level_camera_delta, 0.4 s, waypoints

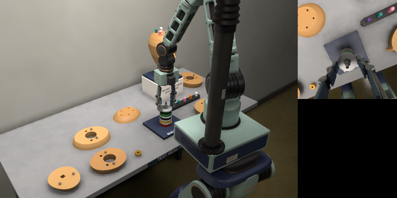R 69 730 1192, 0 100 0, 87 0 50, 58. Base. Camera 851, -1 50 86, 100 1 0

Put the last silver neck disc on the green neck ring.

R500515500500500500492 B500500500
